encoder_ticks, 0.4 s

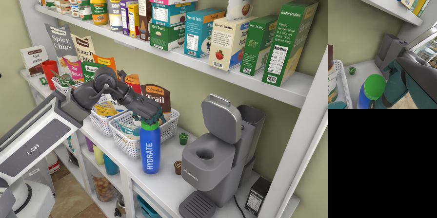R joints 73 126 21 -3 -85 32, 222 -512 268, 30 -7 -95, -17 -99 2, 56, tips 15 -3 122, 15 98 120, 7 36 87, -9 31 79, -18 32 70. Torso joints 664. Camera -453 -564 753, 84 0 -55, 1 -100 1
2878,3486,21,2012,1081,2410,56,15,-3,122,15,98,120,7,36,87,-9,31,79,-18,32,70,664

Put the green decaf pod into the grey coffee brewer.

2861,3459,14,1993,1092,2425,56,15,-4,122,15,99,120,7,36,86,-9,31,78,-17,32,70,664
